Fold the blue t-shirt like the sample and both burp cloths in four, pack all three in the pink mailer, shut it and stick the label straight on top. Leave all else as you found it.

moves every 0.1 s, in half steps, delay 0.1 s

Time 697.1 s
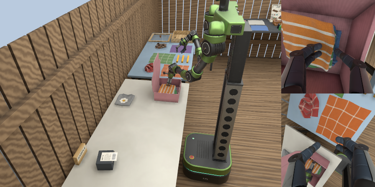C535 R591763812466592517591528529040t500471646i512528646m488528647e636751729 L552816734477597499519506598032t500525646i512476646m488476647e593741640

L499436490511504497500
L498436487508504498500t500501500i500499500m500499500
L498438485
L499440478502502501500m500498500
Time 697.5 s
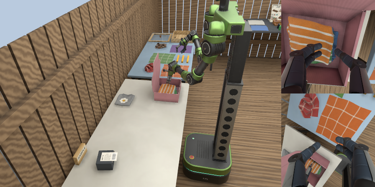C535 R591763812466592517591528530040t500471646i512528646m488528647e636751729 L552806733478597505521500598032t500525646i512476646m488476647e595744634

L499442471501502503500t500501500i500499500m500499500
L498442464t500501500i500499500m500499500
L496446456501502503500i500499500
L495446450501502503500t500501500i500499500m500499500
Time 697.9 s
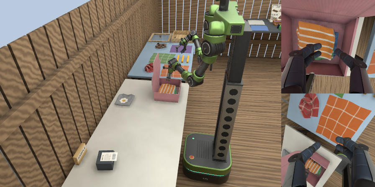C535 R591763812466592517591528529040t500471646i512528646m488528647e636750729 L551796729477597507523499597035t500527646i512475647m488475647e596747628

L494450445500504504500t500501500i500499500
L493452442t500501500i500499500m500499500
L495460446i500499500
L496470456
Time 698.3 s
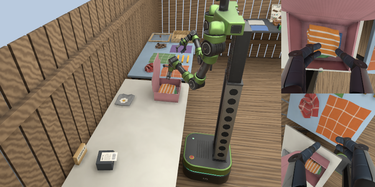C535 R591763812466592517591528529040t500471646i512528646m488528647e636750729 L550788721475597507525499597037t500527646i512474647m488474647e598749623

L499482471
hold
L501496494
hold
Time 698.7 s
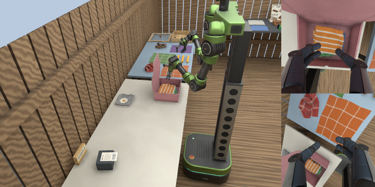C535 R591763812466592517591528529040t500471646i512528646m488528647e636750729 L550785716475597507525499597037t500528646i512473647m488474647e598750620

hold
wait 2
B496494500
B489484500
B482473501
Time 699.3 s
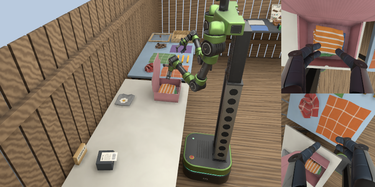C535 R591762813466592518591528530040t500471646i512527646m488528647e639750732 L551785716476597507525499597037t500528646i512473647m488473647e601750622

B476463501
B470455500
B466450500
B465448500
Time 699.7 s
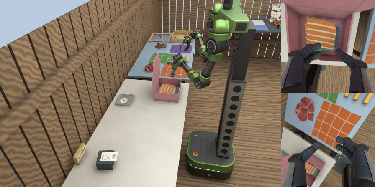C535 R607762827466592518591528530040t500471646i512528646m488528647e655750746 L566784730475597507525499597037t500528646i512473647m488473647e617750637

B466448501
B468451501
B472457501
B477466500
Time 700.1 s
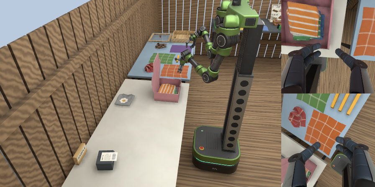C535 R626763845466592517591528530040t500471646i512528646m488528647e673751763 L586785748475597507524500597037t500528646i512473647m488473647e636750654

B483475500
B490486500
hold
hold
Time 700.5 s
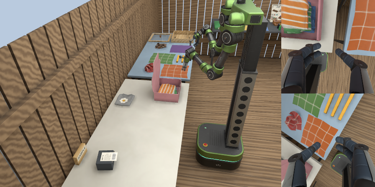C535 R635763852466592517591528530040t500471646i512528646m488528647e680751768 L595784755475597506524500597037t500528646i512473647m488473647e643750659

hold
hold
hold
hold
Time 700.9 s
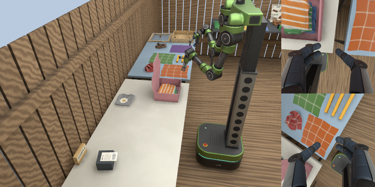C535 R633762851466592517591528530040t500471646i512528646m488528647e679751768 L593785754475597507524499597037t500528646i512473647m488473647e642750659

hold
hold
hold
hold
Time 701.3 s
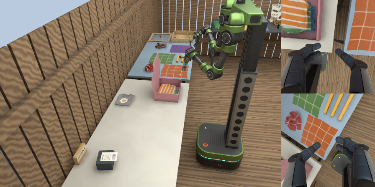C535 R634763852466592517591528530040t500471646i512528646m488528647e679751769 L594785755475597507524500597037t500528646i512473647m488473647e642750659

hold
hold
hold
R490496489502496501500 L495492485501500503500
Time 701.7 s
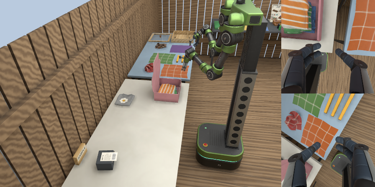C535 R634763852466592517591528530040t500471646i512528646m488528647e679750769 L593785755475597507524499597037t500528646i512473647m488473647e642750659

R476492478503492502500 L485484470502498504500
R456486464507486504500 L472474450504498509500
R443484456509482505500 L461466437505498510500
R433482448510478506500 L456462426504498512500
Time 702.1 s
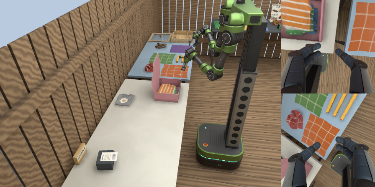C535 R629762848464592518589528535040t500471646i512528646m488528647e678751766 L591782750472596508524499597037t500528646i512473647m488473647e644752655

R430482446510478506500 L454460425504496512500
R430482446510476506500 L454462425503496514500
R430484446510476506500 L452464424505496515500
R433486445510476506500 L450464425505498515500
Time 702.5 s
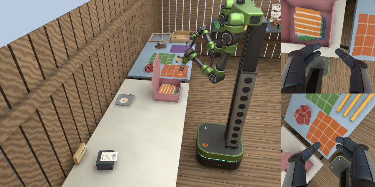C535 R619759841459590518584529546040t500471646i512528646m488528647e677752764 L584776739466594510522498597037t500528646i512473647m488473647e645753649

R432486442510478506500 L451466423505498515500
R433486441510478506500 L450468425505496515500
R433488441510476506500 L450470425503496514500
R433490441510476506500 L447472426503496514500
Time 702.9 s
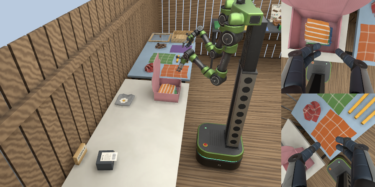C535 R606757831454587518575528560040t500471646i512528646m488528647e675752760 L574770726458590512521496598037t500528646i512473647m488473647e648754642

R435492442510476506500 L447472426505496515500
R435492442510476506500 L447474426506496513500
R436492440510476506500 L447476426506496513500
R435494437510476506500 L447478426505498515500
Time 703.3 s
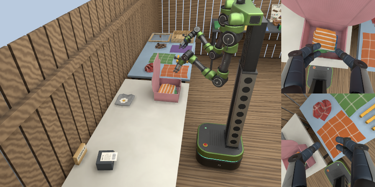C535 R595756821449584516565526571040t500471646i512528646m488528647e673753758 L565766714451586514519495598037t500528646i512473647m488473647e650755638

R435496437510476506500t500499500i500501500 L446480427505500515500t500501500i500499500m500499500
R437496438513470510500 L444482426505508515500
R437498438514464511500m500501500 L442484425503518514500t500501500m500498500
R440498438515460514500i500501500 L442484425503524514500t500501500i500499500
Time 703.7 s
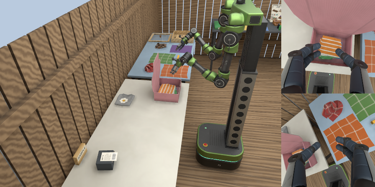C535 R584755811443581513552524582041t500470646i512528646m488528647e671753756 L556762702444581517521494597039t500528646i512473647m488473647e651755636

R438500437515458514500t500499500i500501500 L441484427503528514500t500501500i500499500
R439500435515458514500m500501500 L440486426505528515500t500501500i500499500
R439500435517458515500i500501500m500501500 L440486426505528515500t500501500i500499500m500499500
R442502434517458515500 L438488425505528515500t500501500i500499500
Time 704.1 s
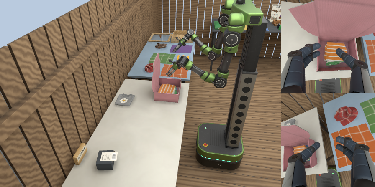C535 R573755800435576506530519594042t500470646i512529646m488529647e668752756 L546760690442576528537494593041t500529646i512472647m488472647e646754636

R442500434517456515500t500499500i500501500m500501500 L437488427503528514500t500502500i500498500m500499500
R442502434515456514500 L437488427503528514500
R440502433515456514500t500499500i500501500m500501500 L436490428503528514500m500498500
R440504433515458514500i500501500m500501500 L436492428503528514500
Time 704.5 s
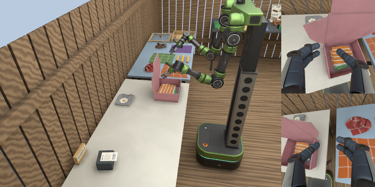C535 R563756789429570495505511599044t500469646i512530646m488530647e663751757 L535758678441571540552495585044t500531646i512470647m488471647e637753634

R443504435515458514500 L435494430503528514500
R453504443514464511500 L446494439502524513500
R464502455511472509500 L456496452503518511500
R480500471506482506500 L475496471501512505500
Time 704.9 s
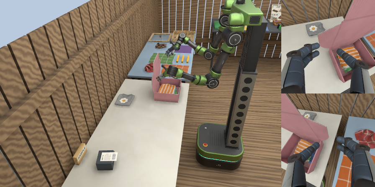C535 R553756779426565485482502598045t500469645i512530646m488530647e658750758 L525757667443565550565498576045t500531646i512470647m488469647e626750631

R492498486
hold
hold
hold
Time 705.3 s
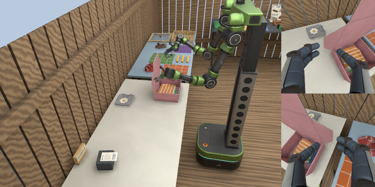C535 R551756776426564482476500597045t500469645i512530646m488530647e657749758 L522757665444564552568499573045t500531646i512470647m488469647e623749630

hold
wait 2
R502500501
L503500502
hold
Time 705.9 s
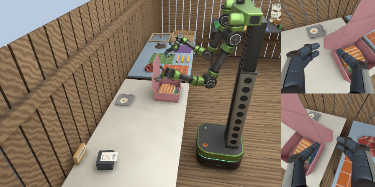C535 R551757776426564481476500597045t500469645i512530646m488530647e657749758 L522757665444564552568499574045t500531646i512470647m488469647e623749630

hold
L503498499
R503498499
hold
R500500500t500499500i500501500m500501500 L500500500t500501500i500499500
R496502500500498500500 L495502501500502500500
R486506501501496498500 L489506507500504500500
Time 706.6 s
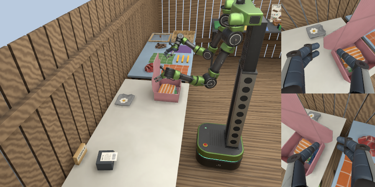C535 R551757776426564481476500597046t500468645i512531646m488531647e656749758 L522757665444564552568499573046t500532646i512469647m488469647e623749630

R477510500501492498500 L482510510498508499500
R471514498501490498500 L477512514498510499500
R469516497501490498500 L476514516498512499500
R471518494501490498500 L478516517498510499500
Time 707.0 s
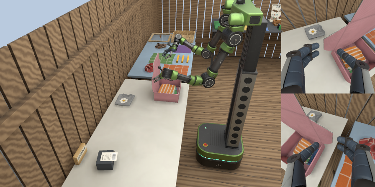C535 R547759776427565478472500596046t500468645i512531646m488531647e653748760 L519759667447565554571499570046t500532646i512469647m488469647e620748630

R473518495502490497500 L478516517498510499500
R474518493502488497500t500499500i500501500m500501500 L481516516497510498500t500501500i500499500m500499500
R474518493502488497500 L480516518498512499500
R475518492501490498500t500501500i500499500m500499500 L481518519498510499500t500499500i500501500m500500499
